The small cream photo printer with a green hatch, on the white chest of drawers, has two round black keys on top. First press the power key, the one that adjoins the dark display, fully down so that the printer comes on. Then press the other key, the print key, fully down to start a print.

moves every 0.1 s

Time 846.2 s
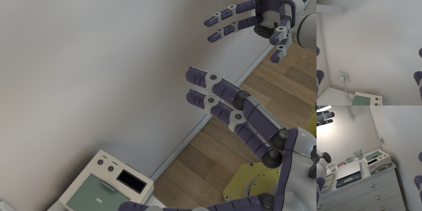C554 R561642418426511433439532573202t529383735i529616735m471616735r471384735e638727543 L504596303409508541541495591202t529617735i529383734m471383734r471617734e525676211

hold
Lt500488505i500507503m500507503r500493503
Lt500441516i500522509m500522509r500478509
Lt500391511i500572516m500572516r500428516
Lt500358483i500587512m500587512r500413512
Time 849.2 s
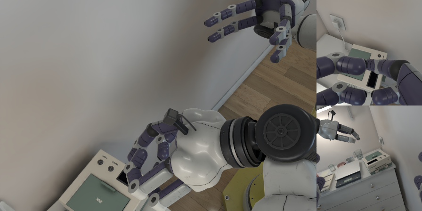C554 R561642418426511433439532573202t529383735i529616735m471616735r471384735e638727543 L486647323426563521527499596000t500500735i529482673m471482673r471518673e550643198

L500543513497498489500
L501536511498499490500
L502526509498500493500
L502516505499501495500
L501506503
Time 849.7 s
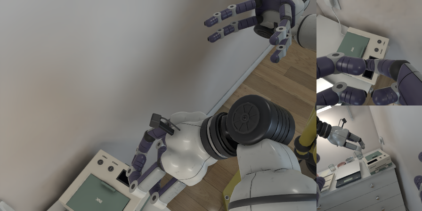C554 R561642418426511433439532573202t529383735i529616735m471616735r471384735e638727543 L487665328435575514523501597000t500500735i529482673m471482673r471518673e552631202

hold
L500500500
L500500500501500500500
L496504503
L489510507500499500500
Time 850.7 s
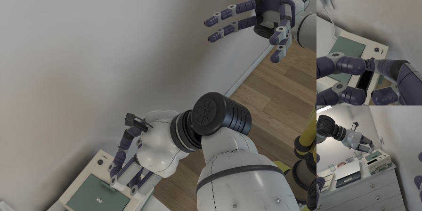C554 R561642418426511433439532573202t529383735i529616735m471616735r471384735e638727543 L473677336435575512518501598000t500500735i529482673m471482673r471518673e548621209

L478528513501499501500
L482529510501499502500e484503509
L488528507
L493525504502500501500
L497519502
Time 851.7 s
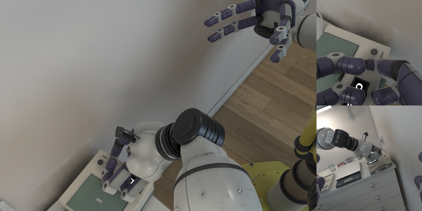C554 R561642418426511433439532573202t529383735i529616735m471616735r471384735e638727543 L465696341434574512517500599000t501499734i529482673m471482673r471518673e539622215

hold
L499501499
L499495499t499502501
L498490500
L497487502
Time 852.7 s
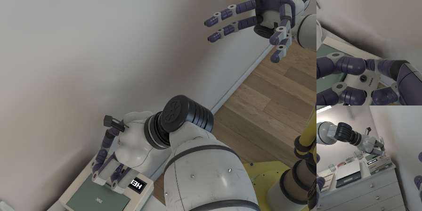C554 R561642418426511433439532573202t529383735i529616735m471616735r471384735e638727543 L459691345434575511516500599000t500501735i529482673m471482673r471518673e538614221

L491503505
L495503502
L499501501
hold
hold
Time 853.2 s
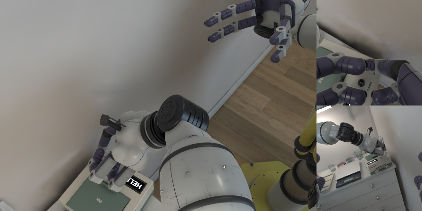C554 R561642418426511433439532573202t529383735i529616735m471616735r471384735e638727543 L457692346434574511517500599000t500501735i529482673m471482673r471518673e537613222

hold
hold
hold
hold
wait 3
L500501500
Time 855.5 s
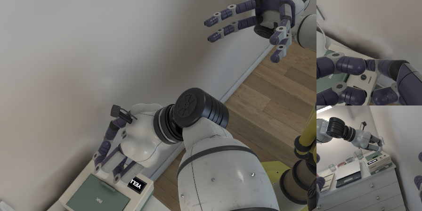C554 R561642418426511433439532572202t529383735i529616735m471616735r471384735e638727543 L464676344431570514520500598000t500500734i529482673m471482673r471518673e543614217

L530458493501502503500
L532463493500502502500
L531468492500501502500e516501490
L526474493500501502500
L519483495
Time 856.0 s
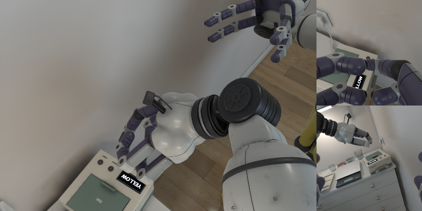C554 R561642418426511433439532572202t529383735i529616735m471616735r471384735e638727543 L480659340428567518524499597000t500500734i529482673m471482673r471518673e552617209

L510491498
hold
hold
hold
Lt500501501i500500501m500500501r500500501
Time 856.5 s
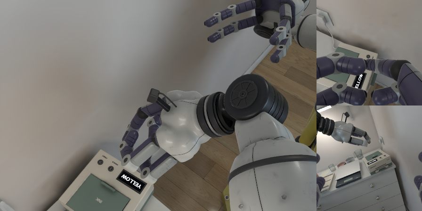C554 R561642418426511433439532573202t529383735i529616735m471616735r471384735e638727543 L481657340428567518524500597000t500500734i529482673m471482673r471518673e553616209

Lt504517507i500494518m500495518r500505518
Lt512552512i500469548m500469548r500531548
Lt520587506i500427559m500428559r500572559
Lt522592495i500411540m500410540r500589540
Lt514556492r500566513
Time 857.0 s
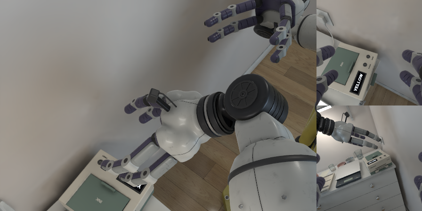C554 R561642418426511433439532573202t529383735i529616735m471616735r471384735e638727543 L481657340428567518524500597171t523598741i529401737m471401737r471598737e553616209

Lt509530491i500470499m500470499
Lt504512495i500491498m500491498r500510498
Li500496499
hold
hold
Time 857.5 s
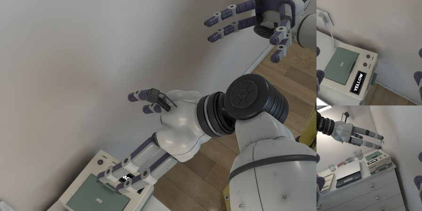C554 R561642418426511433439532573202t529383735i529616735m471616735r471384735e638727543 L481657340428567518524500597202t529617735i529383735m471384735r471617734e553616209

hold
hold
hold
hold
hold
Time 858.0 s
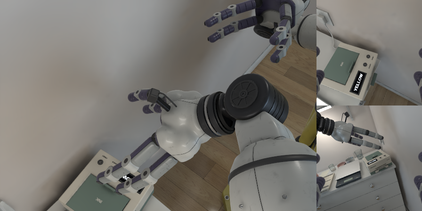C554 R561642418426511433439532573202t529383735i529616735m471616735r471384735e638727543 L481657340428567518524500597202t529617735i529383735m471384735r471617734e553616209

hold
hold
hold
hold
hold
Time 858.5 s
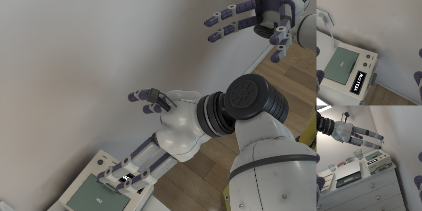C554 R561642418426511433439532573202t529383735i529616735m471616735r471384735e638727543 L481657340428567518524500597202t529617735i529383735m471384735r471617734e553616209

done
